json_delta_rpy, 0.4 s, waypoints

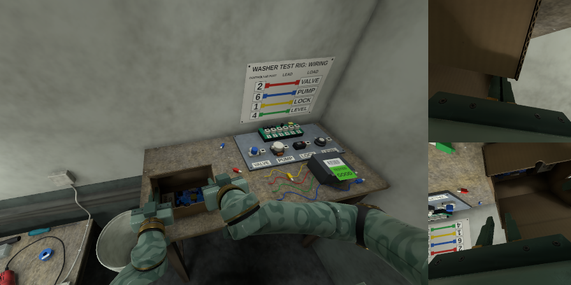R 433 -97 169, 82 6 -58, -9 100 -2, 24. L 483 101 102, 99 0 -16, 0 100 1, 2. Base. Head -13 42. Camera 128 -19 615, 72 -17 -67, -23 -97 0

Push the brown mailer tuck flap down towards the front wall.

{"right": {"position": {"x": -1.7, "y": -11.6, "z": 28.3}, "rotation": {"roll": -8.3, "pitch": 1.7, "yaw": 15.4}, "grip": 0.00}, "left": {"position": {"x": -0.3, "y": -0.6, "z": -4.0}, "rotation": {"roll": 0.1, "pitch": 1.1, "yaw": -0.1}, "grip": 0.00}, "base": {"forward": 0.0, "left": 0.1, "turn_left": 0.0}, "head": {"pan": 0.1, "tilt": 0.0}}
